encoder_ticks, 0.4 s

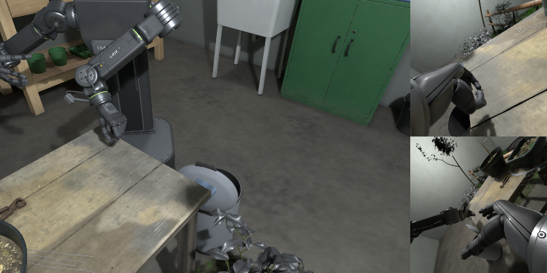R joints -12 55 32 126 -65 60 -120, 400 -250 881, -5 99 -9, 96 2 -29, 81, tips 13 -10 103, 18 89 104, 3 90 105, -11 90 102, -24 88 86. L joints 108 -1 -126 80 72 -76 137, 605 2 725, 23 -7 -97, -67 -73 -11, 0, tips 14 -29 90, 16 -44 92, 6 -37 56, -9 -35 50, -18 -34 45. Torso joints 479. Camera 1313 146 1292, -77 15 -62, 16 99 5
1907,2670,2408,3479,1307,2733,683,81,13,-10,103,18,89,104,3,90,105,-11,90,102,-24,88,86,3282,2035,611,2963,2872,1184,3608,0,14,-29,90,16,-44,92,6,-37,56,-9,-35,50,-18,-34,45,479

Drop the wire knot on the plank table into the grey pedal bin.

1907,2670,2407,3479,1306,2733,683,81,13,-10,103,18,89,104,3,90,105,-11,90,102,-24,88,86,3308,2094,585,3081,2717,1277,3574,0,15,-31,89,17,-41,90,5,-37,56,-9,-35,49,-18,-34,46,479
